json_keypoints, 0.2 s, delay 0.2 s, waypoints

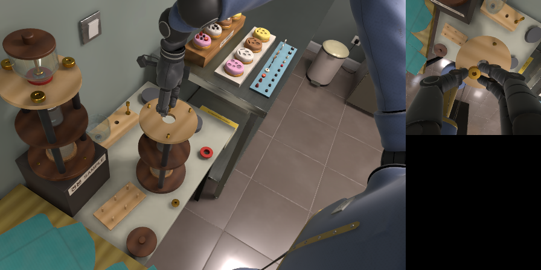R 692 36 1159, -1 0 -100, 52 -86 -1, 19, tips 0 -22 176, 15 20 178, -15 20 178. Camera 298 517 1816, 29 -56 -77, -75 -64 18
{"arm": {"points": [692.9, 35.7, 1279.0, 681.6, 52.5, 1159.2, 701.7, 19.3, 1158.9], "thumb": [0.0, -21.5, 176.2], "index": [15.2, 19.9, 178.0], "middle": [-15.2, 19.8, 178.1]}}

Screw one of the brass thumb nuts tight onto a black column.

{"arm": {"points": [655.6, 57.5, 1272.6, 643.6, 66.0, 1152.8, 662.0, 48.7, 1152.4], "thumb": [0.0, -14.8, 174.0], "index": [15.2, 14.7, 176.8], "middle": [-15.2, 14.5, 176.8]}}
